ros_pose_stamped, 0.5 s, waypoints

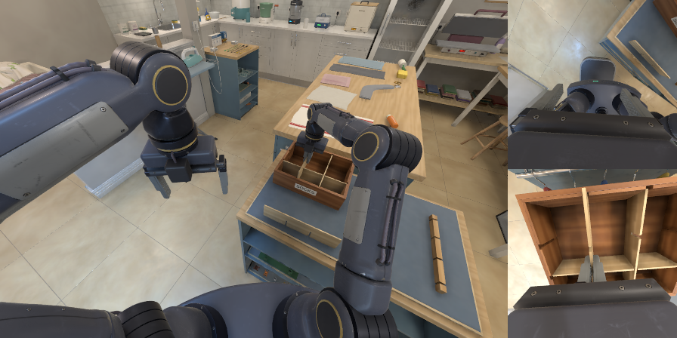R 605 -291 109, 0 0 -100, -58 -82 0, 3. L 295 91 355, 0 0 -100, 0 -100 0, 110. Base. Camera 52 -8 666, 68 -6 -73, -9 -100 0
right_pose: {position: {x: 0.6053, y: -0.2912, z: 0.1092}, orientation: {x: 0.953, y: -0.303, z: 0.001, w: 0.001}}
right_gripper: {position: 0.0033}
left_pose: {position: {x: 0.2950, y: 0.0915, z: 0.3554}, orientation: {x: -1.000, y: 0.000, z: 0.001, w: 0.000}}
left_gripper: {position: 0.1100}
base: {forward: 0.0000, left: 0.0000, turn_left: 0.000}

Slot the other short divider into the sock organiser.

right_pose: {position: {x: 0.6053, y: -0.2912, z: 0.0672}, orientation: {x: 0.954, y: -0.300, z: 0.002, w: 0.001}}
right_gripper: {position: 0.0003}
left_pose: {position: {x: 0.2949, y: 0.0908, z: 0.3555}, orientation: {x: -1.000, y: 0.000, z: 0.001, w: 0.000}}
base: {forward: -0.0001, left: 0.0000, turn_left: 0.000}
